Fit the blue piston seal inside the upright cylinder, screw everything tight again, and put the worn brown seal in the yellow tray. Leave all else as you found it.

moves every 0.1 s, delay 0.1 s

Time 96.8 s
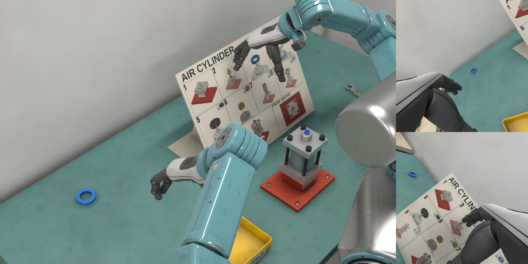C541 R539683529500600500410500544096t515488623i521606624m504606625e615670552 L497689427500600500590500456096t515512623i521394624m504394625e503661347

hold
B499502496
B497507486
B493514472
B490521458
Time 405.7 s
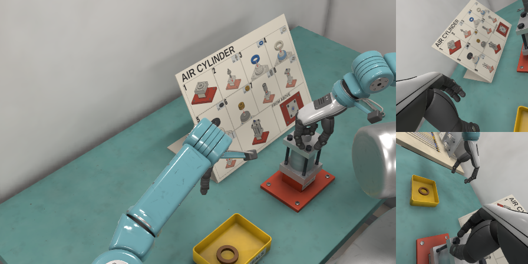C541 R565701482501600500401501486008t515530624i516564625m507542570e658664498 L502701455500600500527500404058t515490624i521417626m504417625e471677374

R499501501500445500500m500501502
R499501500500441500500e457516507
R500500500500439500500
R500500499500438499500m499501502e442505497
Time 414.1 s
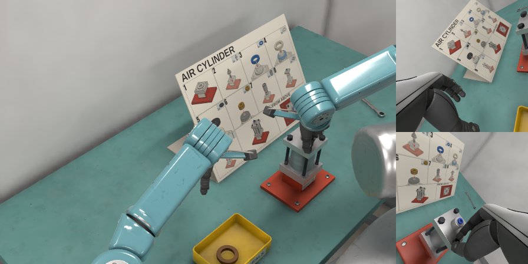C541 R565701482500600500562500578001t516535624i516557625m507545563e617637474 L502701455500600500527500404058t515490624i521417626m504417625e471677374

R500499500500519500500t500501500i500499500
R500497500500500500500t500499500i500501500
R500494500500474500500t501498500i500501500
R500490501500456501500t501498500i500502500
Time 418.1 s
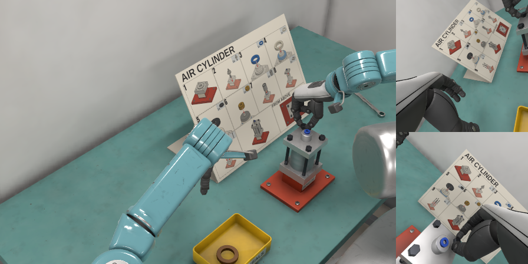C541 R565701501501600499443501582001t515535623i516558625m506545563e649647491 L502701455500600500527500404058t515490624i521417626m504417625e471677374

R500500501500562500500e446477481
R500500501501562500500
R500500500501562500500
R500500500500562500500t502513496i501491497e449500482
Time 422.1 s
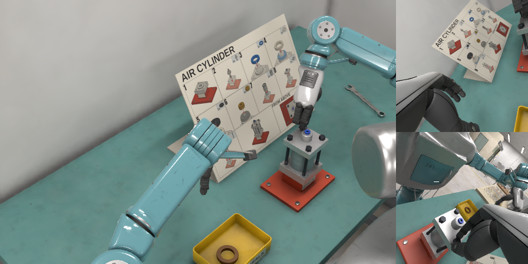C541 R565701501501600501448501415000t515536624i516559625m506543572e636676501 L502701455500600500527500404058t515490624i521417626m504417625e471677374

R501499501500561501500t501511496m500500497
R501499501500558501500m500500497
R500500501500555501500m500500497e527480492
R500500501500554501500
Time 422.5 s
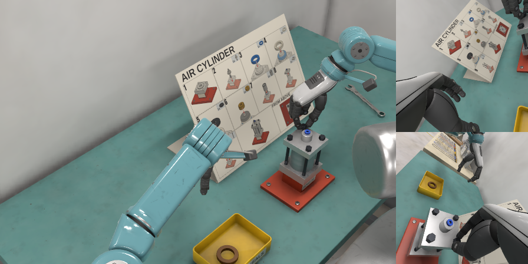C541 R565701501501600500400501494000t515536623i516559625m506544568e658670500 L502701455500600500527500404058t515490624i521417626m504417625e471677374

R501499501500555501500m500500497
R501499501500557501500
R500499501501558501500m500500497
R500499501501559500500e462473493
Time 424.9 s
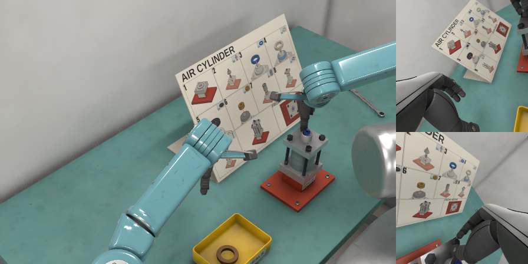C541 R565701501500600500502500600007t516531624i516561625m507545564e639641486 L502701455500600500527500404058t515490624i521417626m504417625e471677374

R501501499500438500500m500501503
R501501500500442500500m500500502
R501501501499446500500m500500502e535531513
R500501501499448500500m499500502
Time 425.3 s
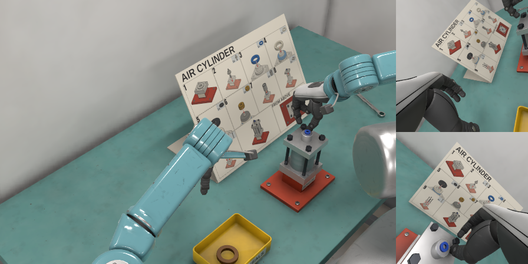C541 R565701501501600501425500566010t515530624i515564625m507545568e658652493 L502701455500600500527500404058t515490624i521417626m504417625e471677374

R500500501499449500500i500501500m499500502e511536514
R499501501499449500500m500500502e496548519 Le500500500
R500501501499446500500m500500502e480553520
R501502501499443500500m500500502
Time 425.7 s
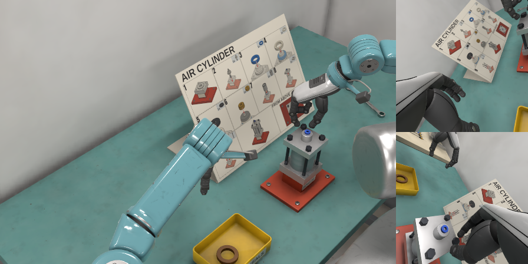C541 R565701501501600501400501498010t515530624i515565626m506544570e657670500 L502701455500600500527500404058t515490624i521417626m504417625e471677374

R500502500499440499500m500500502
R499500499499439499500t500501500i500498500m500499503
R499500499499444499500t500504500i500495500
R499501499500453500500i500494500e452497495
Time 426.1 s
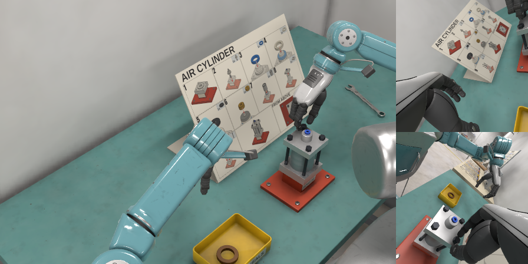C541 R565701501500600500436500423009t515530624i515564626m506544573e638677501 L502701455500600500527500404058t515490624i521417626m504417625e471677374

R500501499500470499500i500497500
Rt500503500i500500499
Rt500502500i501495499
Rt501506498i502490497m500500498
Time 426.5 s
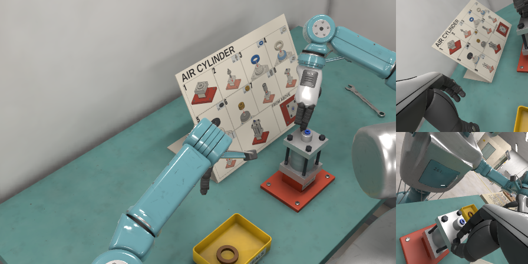C541 R565701501500600500467500406004t515534624i515561626m506543574e630676500 L502701455500600500527500404058t515490624i521417626m504417625e471677374

Rt501510496i502485495m500500497
R500500501500509500500t501511496i502485495m500500497
R500500501501532500500t501511496m500500497
R501500501501552500500m500500497e553500505
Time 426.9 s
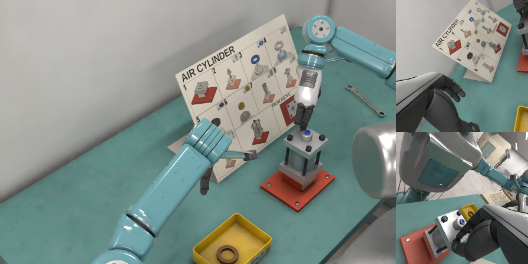C541 R565701501501600500457500410000t516536623i516559625m506544571e636676501 L502701455500600500527500404058t515490624i521417626m504417625e471677374

R501500501500561501500m500500497
R500500501499562501500m500500497
R500500501499559501500e538486494
R501500501500556501500m500500497
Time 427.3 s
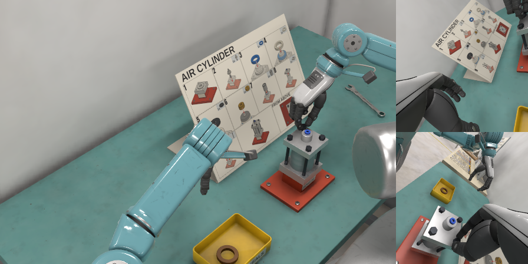C541 R565701501501600500404501472000t516536623i516559625m507544568e655673501 L502701455500600500527500404058t515490624i521417626m504417625e471677374

R501500501500554501500
R501500501500554501500m500500497e502476494
R501500501500556501500
R500500501500558500500
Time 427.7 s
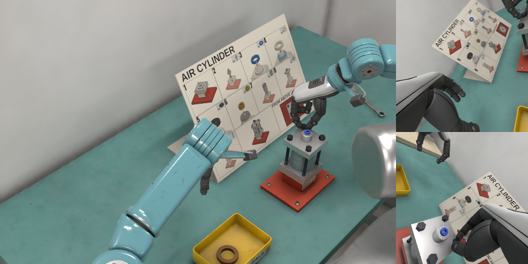C541 R565701501501600499412501548000t516536623i516558625m507544564e657664498 L502701455500600500527500404058t515490624i521417626m504417625e471677374

R500500501500560500500m500501498e461473493
R501500501501561500500
R501500500501562500500e448475486
R500500500501562499500e446466475
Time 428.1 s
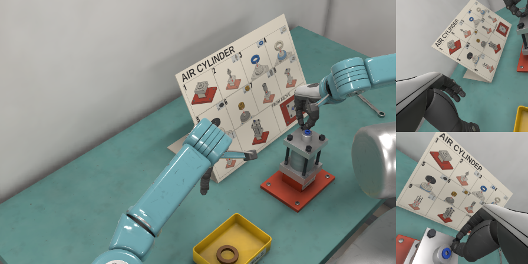C541 R565701501500600499480501598001t516535623i516557625m507545562e639653494 L502701455500600500527500404058t515490624i521417626m504417625e471677374

R500500500501562499500e447461465
R501500500501562499500e450472465
R501500501501562500500
R500500501500562500500e458510486
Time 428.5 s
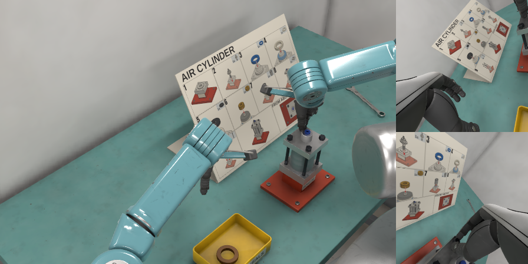C541 R565701501500600499555500583002t516535623i516557625m507545562e623643483 L502701455500600500527500404058t515490624i521417626m504417625e471677374

R500500500500554500500e466509487
R500500500501543500500i502489496e474505487
R500499500501529500500t501506498i501494498e483502489
R500499500500516500500t501500500i500500499
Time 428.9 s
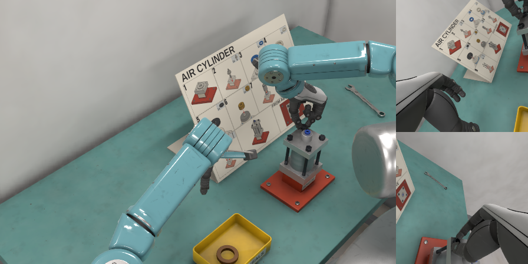C541 R565701501500600500598500520002t515534623i516557625m507545562e608646477 L502701455500600500527500404058t515490624i521417626m504417625e471677374

R500499501500492500500t501499500i500501500
R500500500500463500500t501498500i500501500
R500499500500444500500t501498500i500502500
R500499500500438500500t500497500
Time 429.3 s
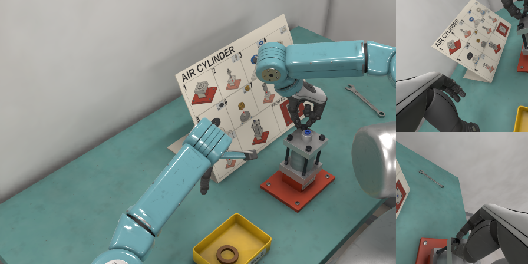C541 R565701501500600500592500539005t516532624i516559625m507545562e613641476 L502701455500600500527500404058t515490624i521417626m504417625e471677374

R500500500500438500500i499502500e546490515
R500500500500439500500
R500500500499439501500i500503500m500500502
R500500500499438501500i500503500m500499507
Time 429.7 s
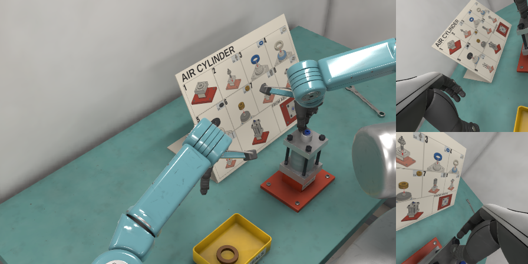C541 R565701501500600500537500593008t515530624i515561625m507545562e627639481 L502701455500600500527500404058t515490624i521417626m504417625e471677374

R501501499500438500500m500499505
R501501499500439500500t499499501e554525518
R501500500500442500500t499498501m500500502
R500500501499445500500
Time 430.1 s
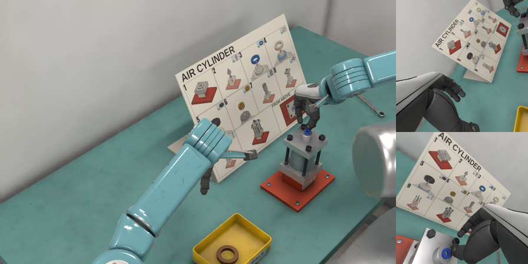C541 R565701501501600500450500587009t516530624i515564625m507544567e650646490 L502701455500600500527500404058t515490624i521417626m504417625e471677374

R500501501499448500500m500500502e524529511
R500501501499449500500m500500502e513534513
R500500501499449500500e499547518 Le500499500
R500501501499446500500m499500502e483554520
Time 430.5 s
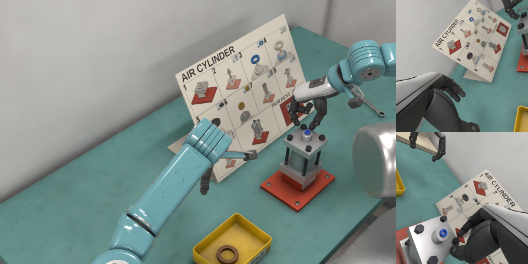C541 R565701501501600501402501518010t515529624i515564625m507544570e660664497 L502701455500600500527500404058t515490624i521417626m504417625e471677374

R500502501499443500500m499500502
R500502500499440499500m500500502
R500501499499439499500t500501500m500500503
R499501499499444500500t500505500i500496500
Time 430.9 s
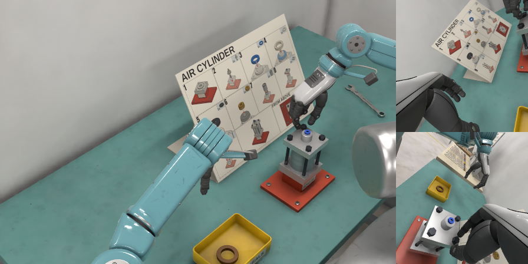C541 R565701501500600501420501440010t515529624i516564625m506543572e644676502 L502701455500600500527500404058t515490624i521417626m504417625e471676374

R499501499499452500500
R500501499500468499500t500505500i500496500
Rt500501500i500498500
Rt501504498i501495498m500500499
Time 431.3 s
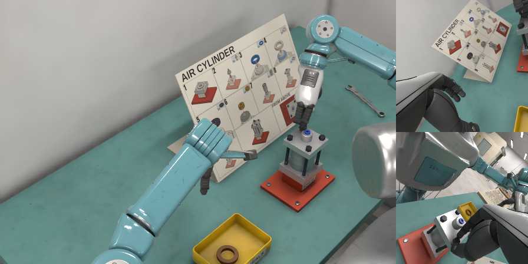C541 R565701501499600500464499407004t515534624i516561625m506543574e631677500 L502701455500600500527500404058t515490624i521417626m504417625e471676374

R500500500t501508497i502490497m500500497
Rt501511496i502487495
R500500500500507500500m500500497
R500500501500529500500t501511497m500500497e531498504
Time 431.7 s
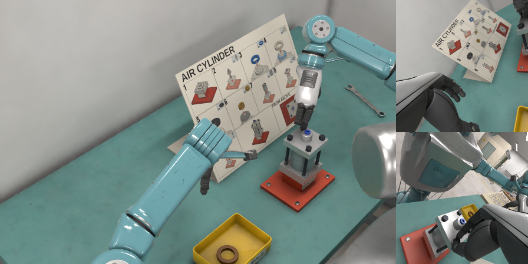C541 R565701501500600500465500406000t516536623i516559625m506544572e631677500 L502701455500600500527500404058t515490624i521417626m504417625e471677374

R501500501500551499500m500500497
R501500501500561500500m500500497
R500500501500561501500i502488496m500500497e551491497
R500500500500558501500
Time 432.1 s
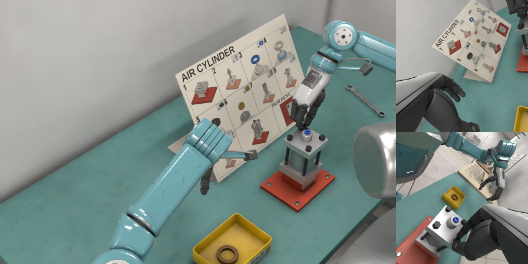C541 R565701501501600501419501442000t516537623i516560625m506544569e647676501 L502701455500600500527500404058t515490624i521417626m504417625e471676373

R500500500500556501500m500500497
R500500501500555501500
R500500501500554501500m500500497
R500500501500555501500e488475494
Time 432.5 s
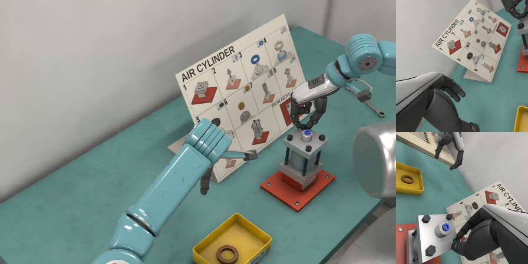C541 R565701501501600500404501529000t516537624i516559625m506544565e658667499 L502701455500600500527500404058t515490624i521417626m504417625e471676373

R500500501500557501500
R500500501500559500500m500501499e464472493
R500500501500561500500
R500500501501562500500e447476487
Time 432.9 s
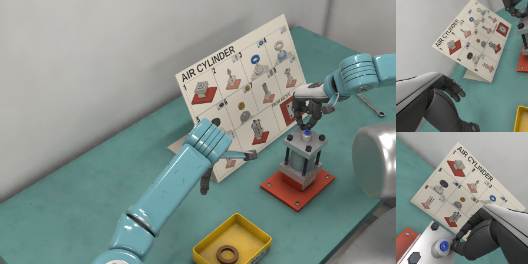C541 R565701501501600499456501590001t516536624i516558625m506544563e645656496 L502700455500600500527500404058t515490624i521417626m504417625e471676373

R500501500501562500500e447467476
R500501500501562499500e447461465
R500501501500563500500e449470464
R500500501501562500500
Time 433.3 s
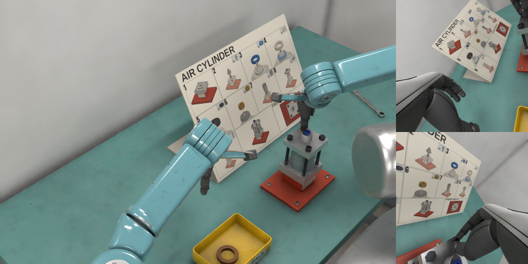C541 R565701501500600499543500590001t516535624i516558624m506545563e623643483 L502701455500600500527500404058t515490624i521417626m504417625e471676374

R500501501501562500500e459509486
R500502501500555500500t501510496i501495498e465511488
R500503501500544500500t501503499i499501501m500500502e473508489
R500503501500531500500t501501500i500501500m500500501e482505491
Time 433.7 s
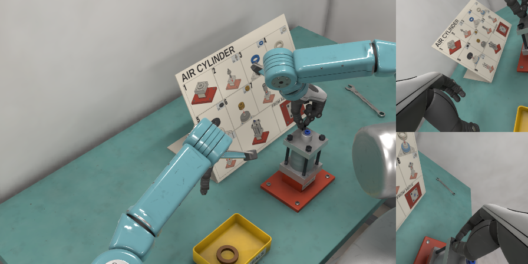C541 R565701501500600500594500535000t514537623i517554623m506545563e611645478 L502701455500600500527500404058t515490624i521417626m504417625e471676374

R500503500499518500500t500496502i500499500m500500499
R500501500499495500500t500495502i500501500m500500499
R500497500499468500500t500494501i500502500
R500493500499449500500t501494501i500503500
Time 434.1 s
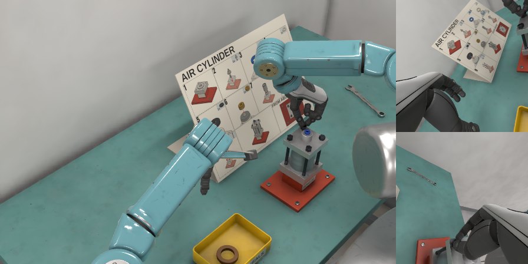C541 R565700501500600500599500517000t514539623i517554623m507545563e609644476 L502701455500600500527500404058t515490624i521417626m504417625e471676373

R500488499500443500500t500495500
R502487497500442501500t500495500i499504501m500500502
R505489494500443501500i499506502m500499507e552483506
R508493492499443500500t501497501i499506502m500499505e557494513
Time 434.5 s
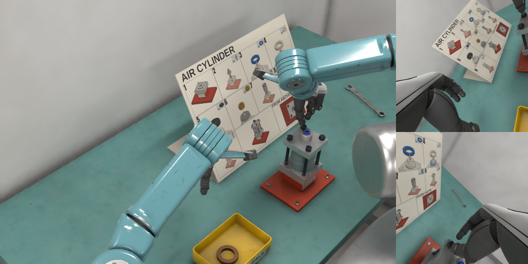C541 R566696500500600500555500583005t514532624i516559624m507545564e627635478 L502701455500600500527500404058t515490624i521417626m504417625e471676373

R509497491499443500500i499504501m500499507e559510522
R509499491500443500500m500500505
R509501492500443500500m500500505
R509501491499443500500e555528516
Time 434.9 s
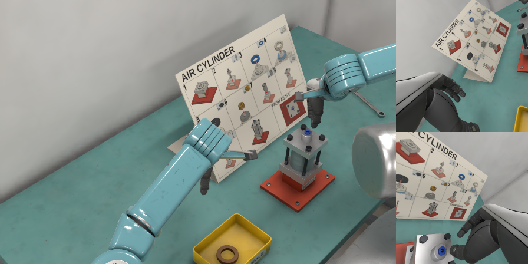C541 R569694497500600500486500599009t515529624i515564625m507543571e645639485 L502701455500600500527500404058t515490624i521417626m504417625e471677373

R509501492499443500500e550532513
R509501492499444500500e541533510
R508501492499445500500
R506502494499446500500
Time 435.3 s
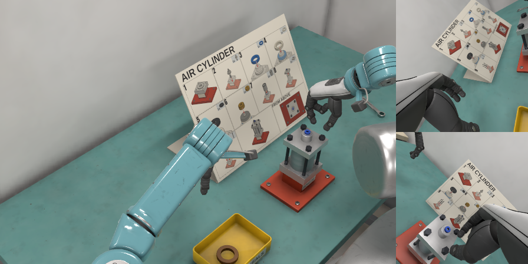C541 R573694493501600501417500556010t515529624i515564625m507543574e665651491 L502701455500600500527500404058t515490624i521417626m504417625e471676373

R504505496499446500500
R502509498499445500500
R500512500499444499500e477522515
R499513500499443499500e466518514
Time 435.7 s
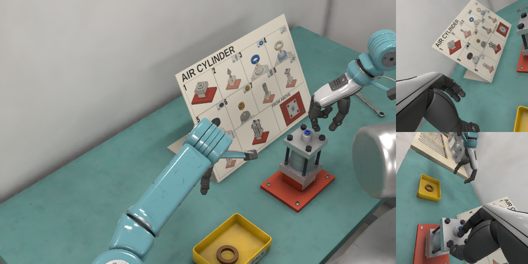C541 R575697492500600501404500472010t515529624i515564625m507543574e665666497 L502701455500600500527500404058t515490624i521417626m504417625e471677374

R499511500499442499500e458514512
R500508500499446500500t500505500i500496500e455511509
R499506499499457500500i500495500e461507505
R499504499500471499500t500505500e471503502
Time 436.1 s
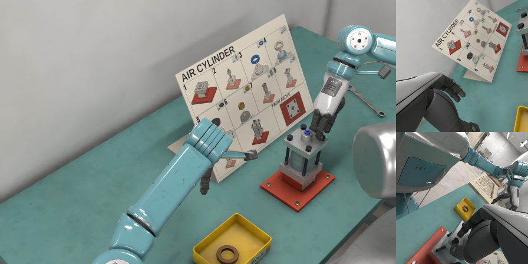C541 R575700492499600500445500416008t515530625i515563625m507543574e652670500 L502701455500600500527500404058t515490624i521417626m504417625e471676374

R500502500500486499500t500502499i500498499e486500500
Rt500506498i501494498m500500498
Rt501510496i502489496m500500497
R500501500t501511496i502487495m500500497
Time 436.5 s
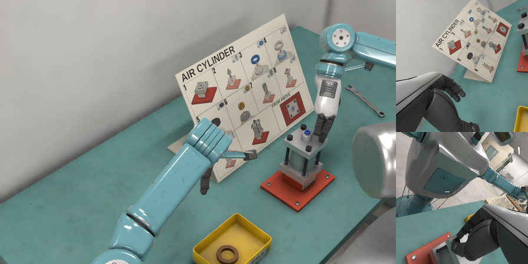C541 R575701492500600500469499405002t515535624i516560625m507544574e645671501 L502701455500600500527500404058t515490624i521417626m504417625e471676374

Rt501511496i502487495m500500497
R500500500501518500500m500500497
R500500500501540499500i502488496m500500497
R501501501500552500500m500500497e546494494
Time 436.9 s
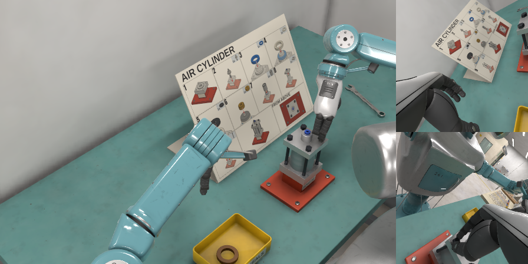C541 R575701491500600501453501412000t515536623i516559624m507544569e647671501 L502701455500600500527500404058t515490624i521417626m504417625e471676373

R501501501500555501500m500500497
R501500501500556501500
R500500501500556501500m500500497e531483486
R500500501500554501500
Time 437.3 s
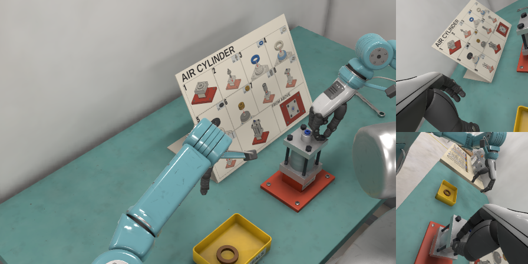C541 R575702491501600501404501471000t515537623i516559625m507544566e665668497 L502701455500600500527500404058t515490624i521417626m504417625e471676373

R500501501500552501500
R500501501500552501500t502511497m500501498
R500501500500552500500e486471492
R500501500500553500500
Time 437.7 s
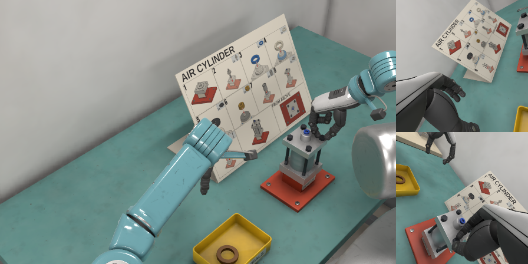C541 R575701491501600500415501553000t516537623i516559625m507545563e668655492 L502701455500600500527500404058t515490624i521417626m504417625e471677374

R500501501500555500500e463465490
R500501501500556500500
R500501501500556500500e449470486
R500502501500556500500t501510497i501491497
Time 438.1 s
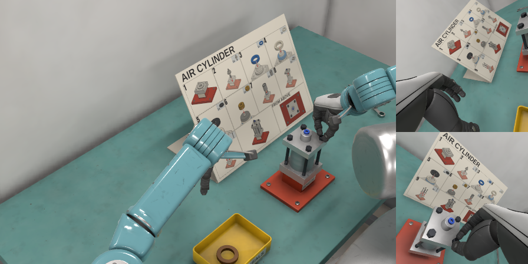C541 R575701491500600499468501595000t516536624i516558625m507545562e656645489 L502701455500600500527500404058t515490624i521417626m504417625e471677374

R500502500501556500500t501505498i501497499m500500501
R500502500500554499500i500499500m499499503e451490486
R500502500499551499500m499499504
R500502500500548499500m500499504
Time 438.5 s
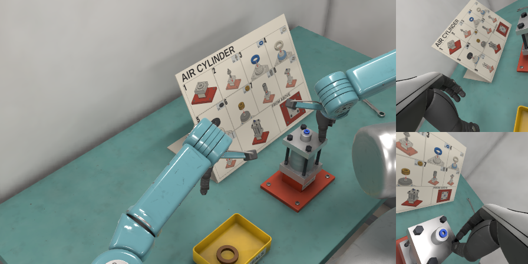C541 R575701492499600500545500589001t514535624i516557624m506544564e635638483 L502701455500600500527500404058t515490624i521417626m504417625e471676374

R500503500500545499500
R500502500499541500500t503506499m500500502
R500503500499537500500e481506497
R500503500499532500500
